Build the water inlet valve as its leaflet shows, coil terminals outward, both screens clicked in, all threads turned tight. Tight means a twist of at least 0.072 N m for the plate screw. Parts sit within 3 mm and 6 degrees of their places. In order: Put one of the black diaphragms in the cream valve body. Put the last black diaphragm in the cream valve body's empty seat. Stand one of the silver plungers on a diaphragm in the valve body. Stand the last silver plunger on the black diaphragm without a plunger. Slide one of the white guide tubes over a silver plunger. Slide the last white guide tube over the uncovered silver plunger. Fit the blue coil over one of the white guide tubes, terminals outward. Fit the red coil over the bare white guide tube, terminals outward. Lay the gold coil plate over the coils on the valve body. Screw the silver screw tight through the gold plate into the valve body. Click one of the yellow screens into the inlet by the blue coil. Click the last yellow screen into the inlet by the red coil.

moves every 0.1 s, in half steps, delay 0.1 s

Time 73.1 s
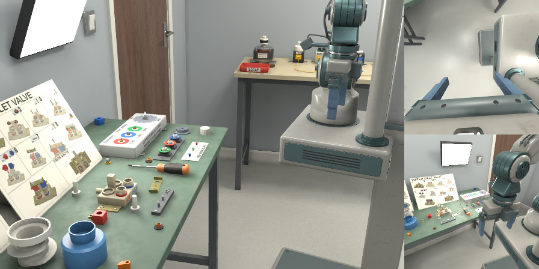C521 R579585502500600500544500590110e602483576

hold
B500500504
B500500513
B500500528
R502500500 B500500544
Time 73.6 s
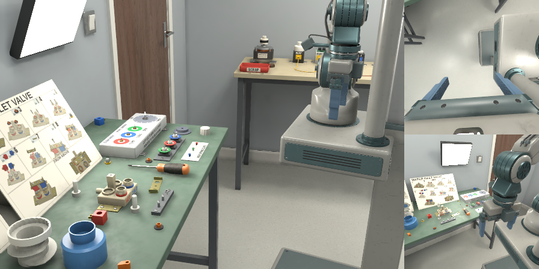C521 R581585501500600500543500590110e602483575

B500500557
B500500567
B500500574
B500500580
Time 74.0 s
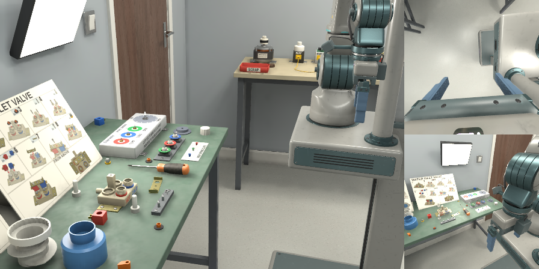C521 R594585496500600500528500596110e602483573

R502500500 B500500582
B500500582
B500500579
B500500574
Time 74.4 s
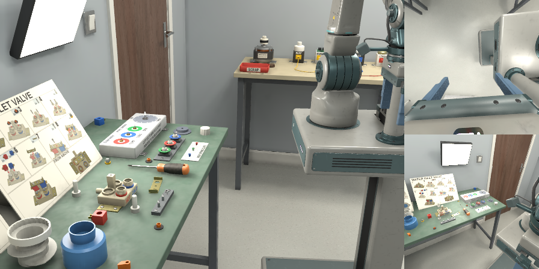C521 R613585493500600500506500600110e604483570

B500500565
B500500554
R498500500 B500500540
B500500526
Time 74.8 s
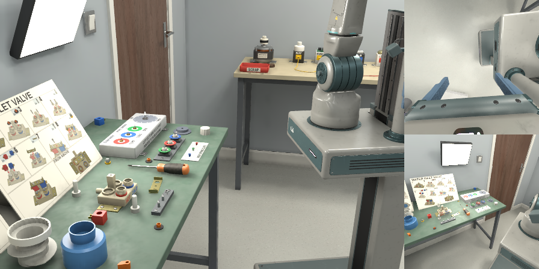C521 R628585493500600500488500599110e605483567

B500500511
R498498500 B505500495
B515500478
R496500499 B527499460
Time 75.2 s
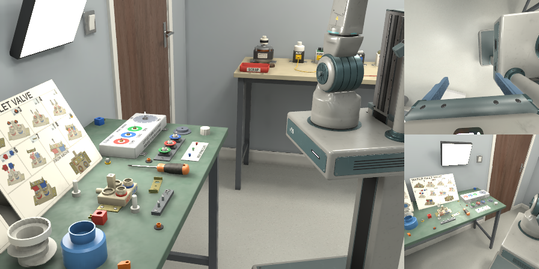C521 R629585493500600500486500599110e606483567

R492500499 B538498444
B547497432
B552496426
B554496424
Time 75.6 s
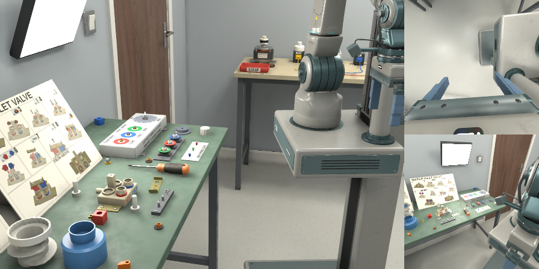C521 R599585491500600500501500600110e591483567

R498500500 B552496426
B548497433
B541497442
B532498456
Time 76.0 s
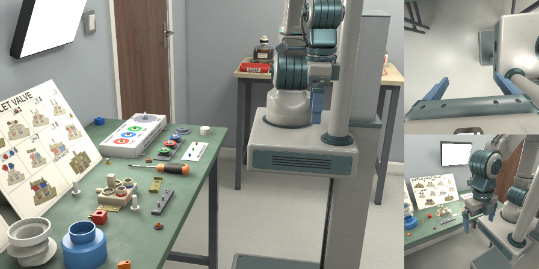C521 R561585496500600500522500598110e568483572

R504500499 B520499473
R506500499 B508499491
hold
hold
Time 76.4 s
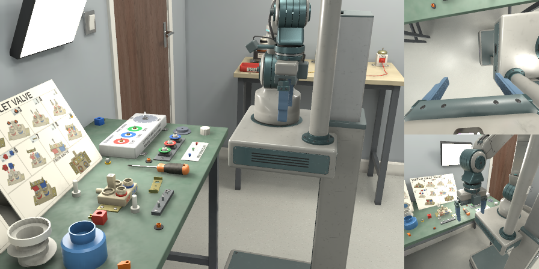C521 R549585499500600500528500596110e558483575

hold
hold
hold
R498502500500502500460 B500500500
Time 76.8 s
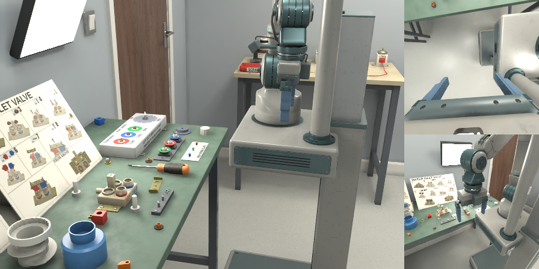C521 R549585499500600500528500596110e559483575

R481510495500510500460
R458520490500518500460
R431532481500526500460
R410542476500530500464
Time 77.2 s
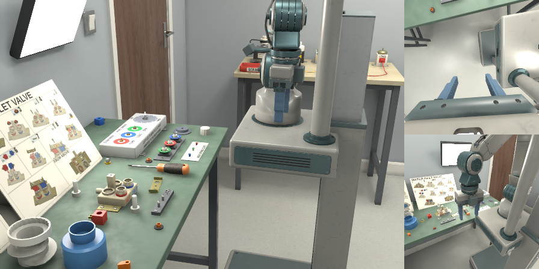C521 R544588497500600500536500593050e558483573

R399550473500536500500
R397552472500538500500
R397552472500542500500
R397552474500544500500
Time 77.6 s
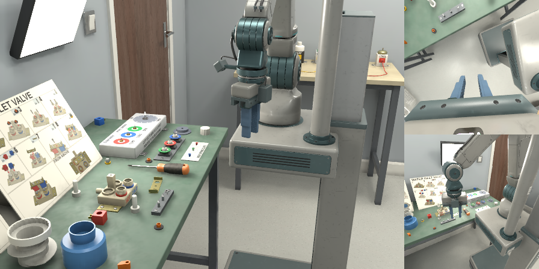C521 R524598492500600500558500582029e552486560

R397554474498546500500
R397554474498544502500
R399556473500544502500
R401558473500544500500
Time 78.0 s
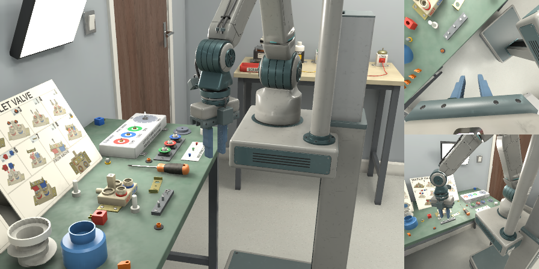C521 R503608487500600500580500560029e542492546

R401560473500544500500
R403562473498542500500
R408566474498540502500
R416566477498538502500
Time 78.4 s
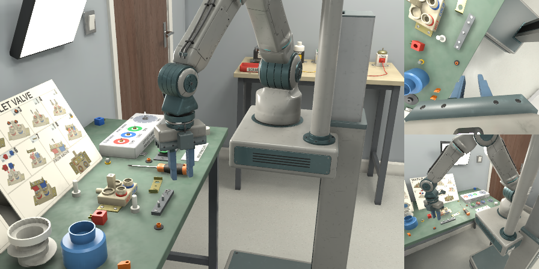C521 R484621482501600500594499533029e531503532

R435562483500534500500
R454554488500528500500
R475544493500520500500
R490530497498512502500
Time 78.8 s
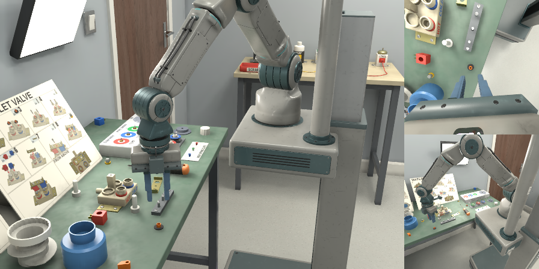C521 R471633479500600500599500511029e521515523

R498516500
hold
R502500500500500500500
hold
hold
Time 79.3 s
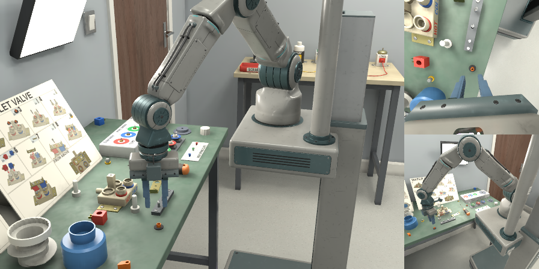C521 R471636479500600500600500508029e520518521

hold
R500502502
R503508504500500500491
R503516504
R503524504
R503528504
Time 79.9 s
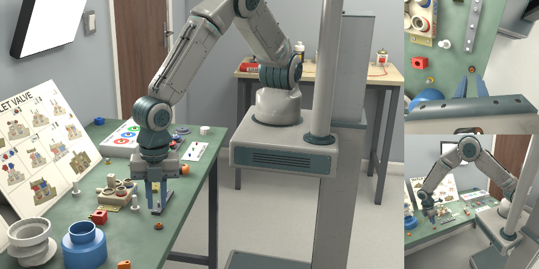C521 R471638479500600500600500508020e520518521

R502532502
R500532500
R500534500
R500530500
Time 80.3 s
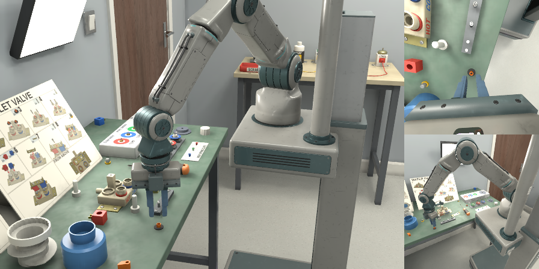C521 R471644479500600500600500508020e518521519

R500526502
R500520500
R500514500
hold
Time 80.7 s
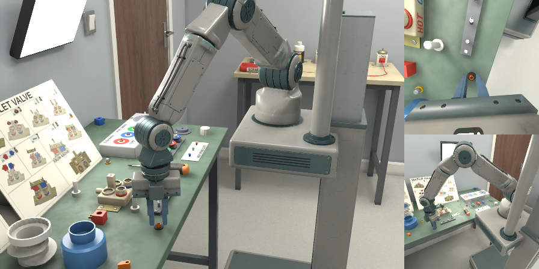C521 R471650480500600500600500508020e517525517

hold
R500500502500500500480
hold
hold
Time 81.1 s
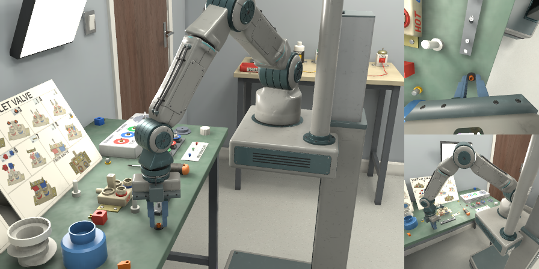C521 R471650479500600500600500508010e516525517

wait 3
R494480503500502500500
R487460510500506500500
R465440527500510500500
R445438544500512500500
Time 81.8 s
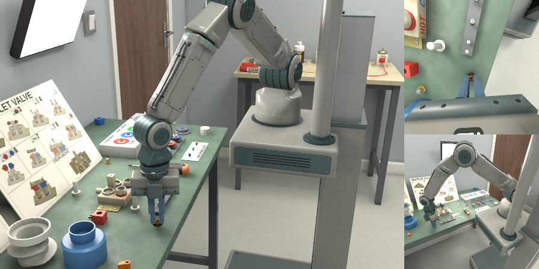C521 R470647480500600500600500506010e517523519

R429440556500514500500
R422448563500516498500
R418456564500518500500
R416464566500518500500
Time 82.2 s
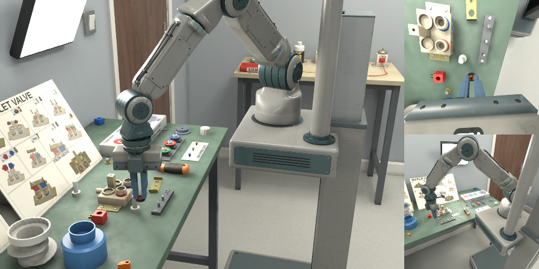C521 R458635491500600500600500496010e513517526

R418472564500518500500
R422482561500516500500
R433500554500516500500
R447516542500514500500
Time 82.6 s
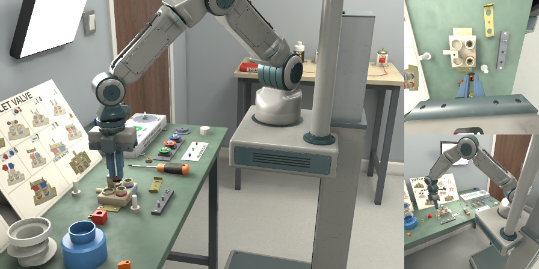C521 R441629504500600500599500484010e506518533

R471534524
R487544510500504502500
R498542502
R500530500
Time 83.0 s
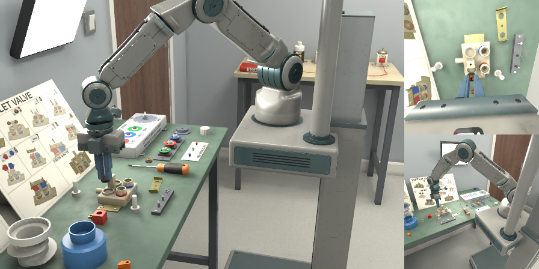C521 R434635510500600500597500478010e500522534

R502516500
hold
hold
hold
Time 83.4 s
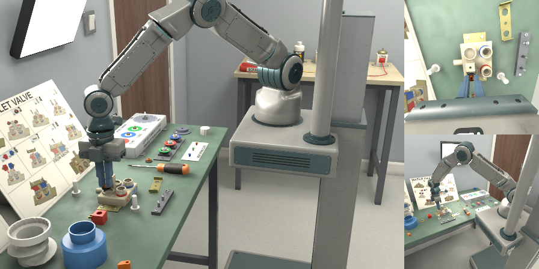C521 R434639509500600500597500477010e499524533

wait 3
R501500504
R501502508
R501504510
R504504512
